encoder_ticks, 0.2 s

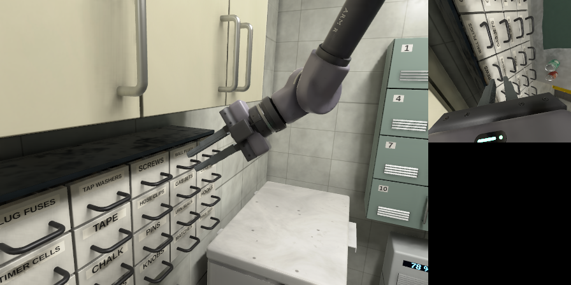R joints 39 24 124 94 46 -55, 530 -202 1438, 81 12 -57, -58 7 -81, 21. Torso joints 539. Camera 290 292 1594, 37 -90 -21, -92 -39 3
2494,2326,3462,3117,2568,1417,21,539

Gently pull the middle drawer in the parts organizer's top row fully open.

2486,2332,3462,3145,2563,1383,21,539
